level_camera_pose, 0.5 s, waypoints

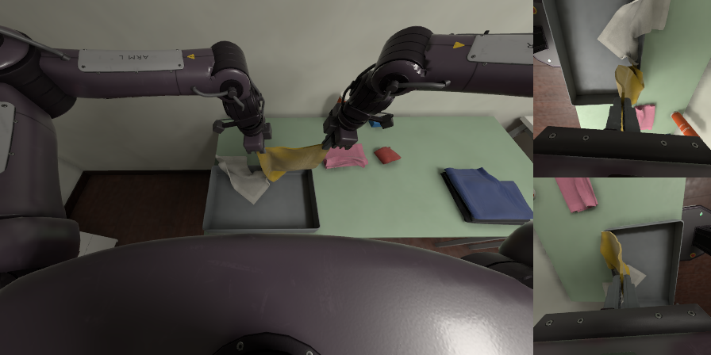R 186 443 349, -13 98 15, -4 15 -99, 4. L -14 469 352, 19 97 14, 4 -15 99, 3. Base. Head 0 62. Camera 851, 0 88 47, 100 0 0
R546611337487598515496515401004 L497617338519597514504485599003 B500500500 E500500

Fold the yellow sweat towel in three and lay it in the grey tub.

R546619333488598514494514401006 L496625335518597513507486599000 B501500500
